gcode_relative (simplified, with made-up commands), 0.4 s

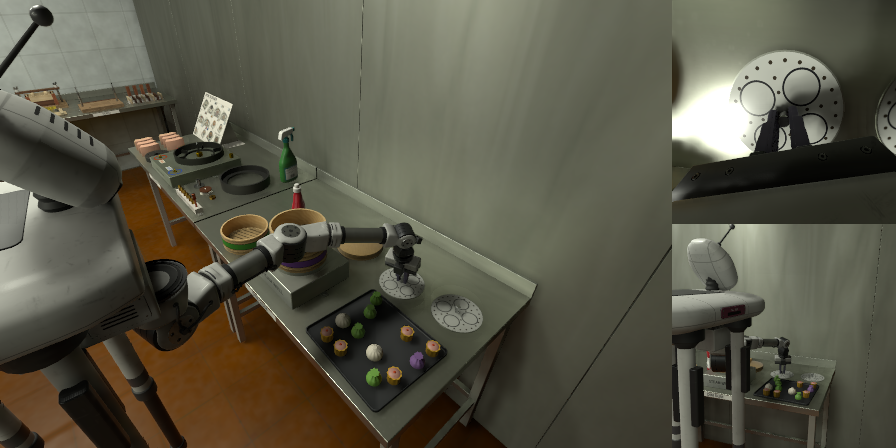R 969 23 24, 19 9 -98, 43 -90 0, 15. Base. Camera 267 -607 872, 46 69 -56, 83 -56 -1

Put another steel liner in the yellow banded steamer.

G91 G1 X-8.3 Y8.2 Z63.2 A0.0 B0.1 C5.6 S0.0
